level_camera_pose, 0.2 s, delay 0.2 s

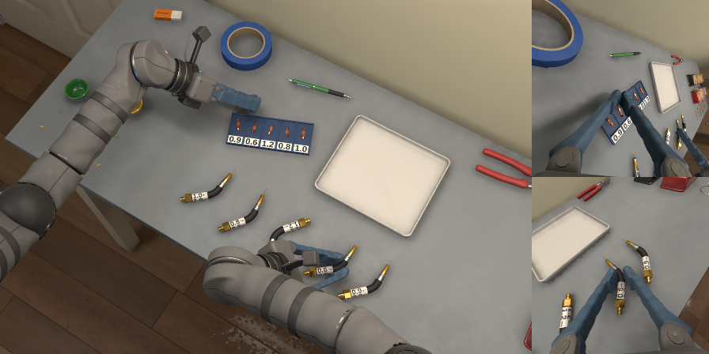R 96 1158 324, 73 64 23, 30 0 -95, 12. L -62 1134 661, 77 64 3, 48 -54 -69, 0. Camera 1177, -3 92 40, 100 3 0
R524789331573564523530500405012 L484783415577564503548446431000

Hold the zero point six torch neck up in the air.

R523784331572565524530501405006 L484784415
